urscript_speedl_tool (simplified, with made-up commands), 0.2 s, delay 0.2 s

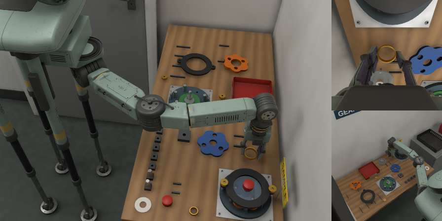R 314 1091 744, 0 100 0, -99 0 16, 48. Base. Camera 1140, 0 76 65, 100 0 0

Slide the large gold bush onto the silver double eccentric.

speedl(in_tool([-0.024, 0.023, -0.173, 0.00, 0.00, 0.00]), a=5)
rq_move(178)
set_base([0.000, 0.000, 0.00])
